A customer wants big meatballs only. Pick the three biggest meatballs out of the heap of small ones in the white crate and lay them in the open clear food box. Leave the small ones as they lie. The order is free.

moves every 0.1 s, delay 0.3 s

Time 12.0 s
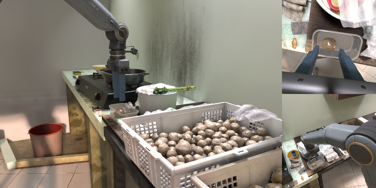C514 R475559491501600500546500411055e402438430

R526490456499506500500
R527497455500507500500
R527500454500507500500
R527501454499507500500
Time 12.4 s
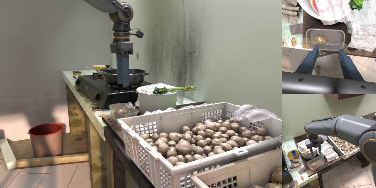C514 R483546478500600500537500407055e401435423

R527500454499506500500
R527501454499506500500
R527501454499507499500
R527501454500507499500
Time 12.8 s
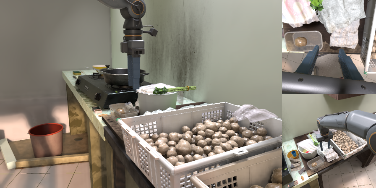C514 R495545457500600501527501404055e406436416

R527503454500506500500
R527506455499506500500
R527508455499507499500
R526510455499507499500
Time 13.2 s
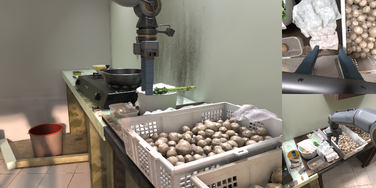C514 R507546437500600501517501402055e413439410

R526512455499506500500
R526514457500506500500
R523517460500505499500
R520520466499503499500
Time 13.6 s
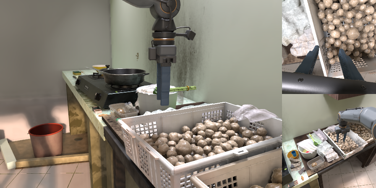C514 R519550417500600500507500400055e422444403

R513520479499502499500
R506518491
R501509497
hold
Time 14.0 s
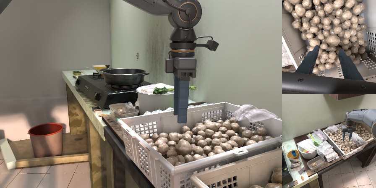C514 R529558401500600500501500400055e431450398

R500499501500500500500
R500500501
R500502500
R500510501500499500500
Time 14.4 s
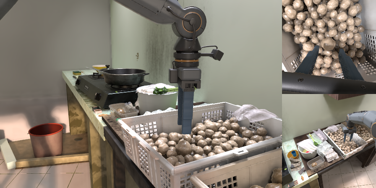C514 R530561399500600500500500400055e431451398

R500520502
R500525502500499500500
R500524501
R500521500
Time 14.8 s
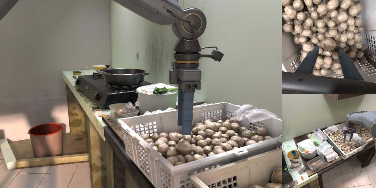C514 R530565400500600500501500400055e433453398

R500515500
R500513500
R500512500
R500507500
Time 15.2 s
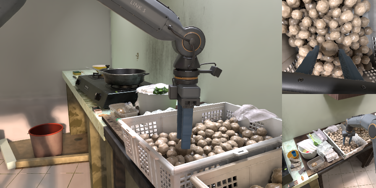C514 R530575400500600500502500400055e436456398

hold
R499501501
R499501501500499500497
hold
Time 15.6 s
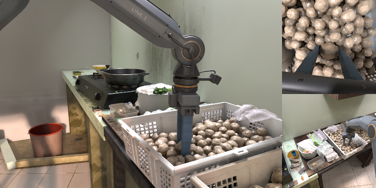C514 R530578400500600500502500400055e437457398

R500500500
R500500500500500500496
hold
R500500500500500500497
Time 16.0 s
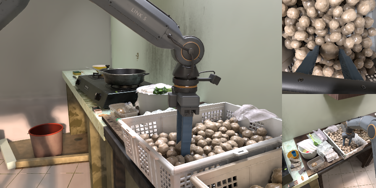C514 R530579400500600500503500400055e437457398

hold
hold
hold
hold
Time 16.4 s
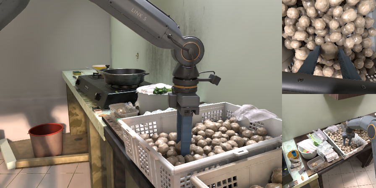C514 R530579400500600500503500400049e437457398

hold
hold
hold
hold
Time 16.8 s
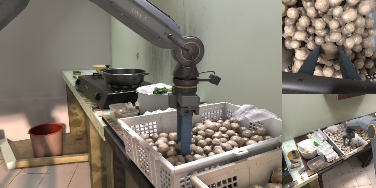C514 R530579400500600500503500400049e437457398

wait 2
R500493501
R500485501
R500476500
R500470500
R498461502500499500500
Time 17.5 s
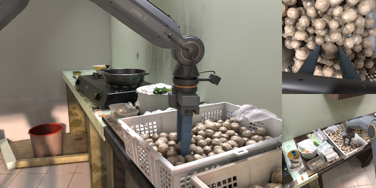C514 R530577400500600500503500400049e436455398

R496455507500498500500
R489459518500496500500
R482468529500494501500
R478477538500493501500
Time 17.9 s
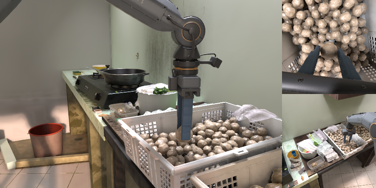C514 R529562401501600500504500400049e430450398

R476484541500493500500
R474488542500493500500
R474489542500493500500
R474492543500493501497
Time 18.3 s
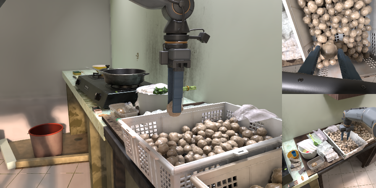C514 R521549415500600500513500401049e420442404

R474495543500493501496
R474498543501493500508
R474499544501493500500
R474500544500493501500
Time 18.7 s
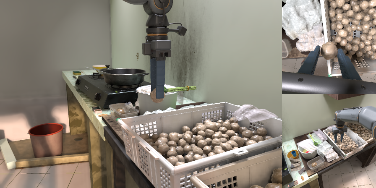C514 R510545433500600499523499403049e412438410

R474501543500493501500
R474501543501493500500
R474504543501494500500
R475511541501494500500
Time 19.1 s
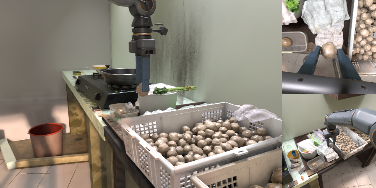C514 R498545453500600499534499406048e406436416

R477519538501493500500
R482527529501494501500
R488532520500496501500
R494528511
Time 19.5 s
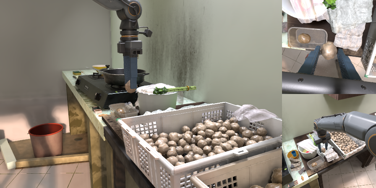C514 R486548471501600500543500410048e402436422

R497520506
R499509501
hold
hold
